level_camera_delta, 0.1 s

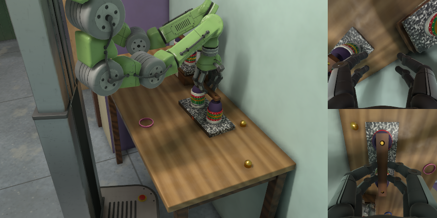R 161 673 1097, 0 100 0, -89 0 -45, 18, tips 18 -17 146, 18 18 146, -18 17 146, -18 -18 146. L 166 677 1276, 0 100 -1, 28 1 96, 65, tips 19 41 147, 18 -41 147, -18 -40 147, -18 41 147. Base. Camera 1617, -1 58 82, 100 2 0

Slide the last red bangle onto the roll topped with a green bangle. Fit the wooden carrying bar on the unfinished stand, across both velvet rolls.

R500505500500500500485t500515494i500479491m500480491r500520492 L500500500500500500501t500499500i500500500m500500500r500500500
